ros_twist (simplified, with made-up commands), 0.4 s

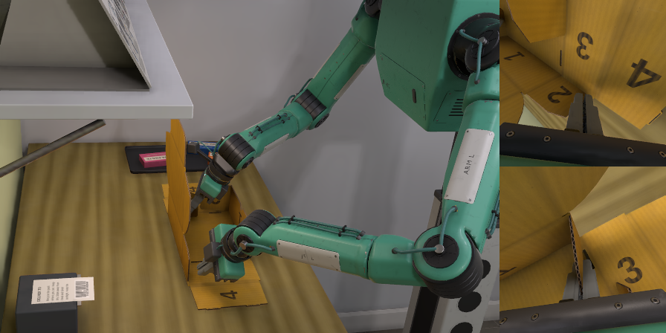R 568 -190 26, 50 -16 -85, -30 -95 1, 2. L 580 114 48, 37 -55 -75, -2 80 -59, 2. Base. Camera 822 1290 862, -24 -87 -42, -97 22 9

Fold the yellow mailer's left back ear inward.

right_twist: {linear: {x: 0.000, y: 0.001, z: 0.000}, angular: {x: -0.01, y: 0.00, z: -0.02}}
right_gripper: {position: 0.004}
left_twist: {linear: {x: 0.144, y: 0.004, z: -0.010}, angular: {x: -0.13, y: -0.06, z: 0.03}}
left_gripper: {position: 0.006}
cmd_vel: {linear: {x: 0.000, y: 0.000}, angular: {z: 0.000}}
